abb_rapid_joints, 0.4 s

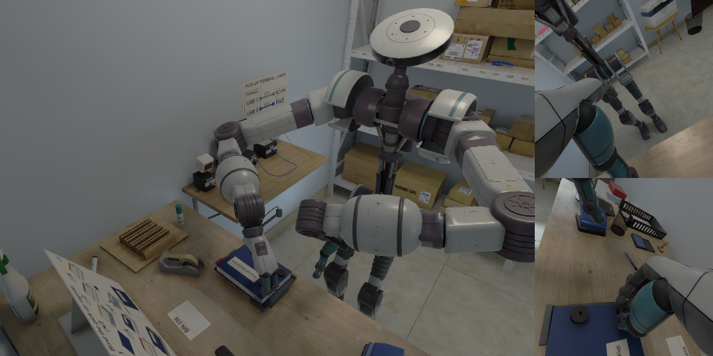R joints 73 43 -79 104 70 -51 0, 646 -45 83, 0 -1 -100, 51 86 -1, 14, tips 20 39 153, 33 73 154, 9 73 153. L joints 98 36 -102 106 -59 91 69, 476 84 159, -1 0 -100, 100 3 -1, 119, tips 21 38 137, 30 -152 137, 6 -153 139. Torso joints 558. Base. Camera 1176 430 916, -63 -57 -52, -67 74 1
T_ROB_R: MoveAbsJ [73.5,43.3,-78.8,103.8,70.5,-51.1,-0.3], vmax, fine, tool0;
T_ROB_R: g_MoveTo 13.7;
T_ROB_R: Set_thumb [19.7,38.7,152.9];
T_ROB_R: Set_index [33.4,72.6,153.7];
T_ROB_R: Set_middle [9.1,72.9,153.1];
T_ROB_L: MoveAbsJ [98.0,35.9,-102.1,106.2,-58.9,90.6,69.0], vmax, fine, tool0;
T_ROB_L: g_MoveTo 119.0;
T_ROB_L: Set_thumb [21.5,37.6,137.1];
T_ROB_L: Set_index [29.7,-152.3,137.4];
T_ROB_L: Set_middle [5.7,-153.2,138.5];
Set_torso [558.1];
Set_base [0.0,0.0,0.0];

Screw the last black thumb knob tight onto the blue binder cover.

T_ROB_R: MoveAbsJ [73.2,42.1,-78.8,105.5,67.9,-52.0,3.1], vmax, fine, tool0;
T_ROB_R: g_MoveTo 16.5;
T_ROB_R: Set_thumb [19.3,38.4,152.5];
T_ROB_R: Set_index [33.3,75.1,153.7];
T_ROB_R: Set_middle [8.3,75.3,153.0];
T_ROB_L: MoveAbsJ [98.2,36.0,-102.0,106.5,-59.0,90.6,69.1], vmax, fine, tool0;
T_ROB_L: Set_thumb [21.9,37.1,136.3];
T_ROB_L: Set_index [29.8,-153.1,137.7];
T_ROB_L: Set_middle [5.4,-153.8,138.7];
Set_base [-0.1,0.0,0.0];
